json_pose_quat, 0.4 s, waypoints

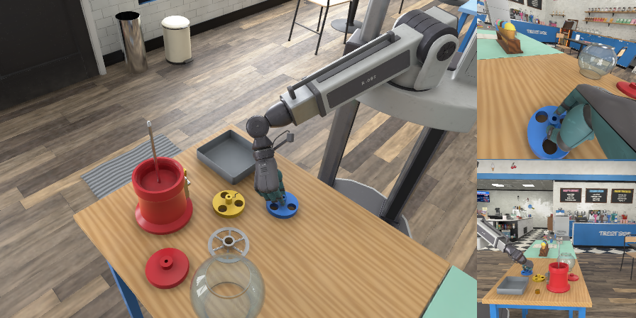R 480 -198 34, -14 45 -88, 95 30 0, 0, tips 15 32 121, 16 62 122, 6 33 79, -8 30 72, -17 30 62. Base. Camera 1153 -5 835, -65 -34 -68, -49 87 3
{"arm": {"position": [0.480, -0.198, 0.034], "rotation": [0.196, -0.574, -0.781, -0.146], "gripper": 0.000, "thumb": [0.015, 0.032, 0.121], "index": [0.016, 0.062, 0.122], "middle": [0.006, 0.033, 0.079], "ring": [-0.008, 0.030, 0.072], "little": [-0.017, 0.030, 0.062]}, "base": [0.000, 0.000, 0.000]}

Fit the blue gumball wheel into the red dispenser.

{"arm": {"position": [0.486, -0.204, 0.077], "rotation": [0.190, -0.600, -0.762, -0.152], "thumb": [0.016, 0.044, 0.117], "index": [0.018, 0.051, 0.120], "middle": [0.007, 0.031, 0.072], "ring": [-0.008, 0.028, 0.065], "little": [-0.016, 0.030, 0.058]}}
